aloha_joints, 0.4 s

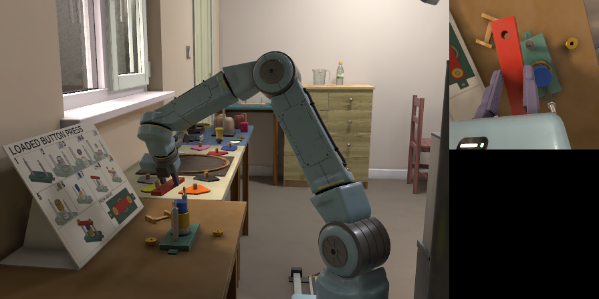R joints 48 29 38 98 -78 82 -91, 505 -281 160, -10 -52 -85, -98 19 0, 29. Torso joints 459. Camera 216 930 491, 12 -97 -19, -99 -12 -1
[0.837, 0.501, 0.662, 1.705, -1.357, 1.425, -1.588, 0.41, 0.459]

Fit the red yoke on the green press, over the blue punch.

[0.895, 0.429, 0.716, 1.822, -1.332, 1.278, -1.634, 0.29, 0.459]
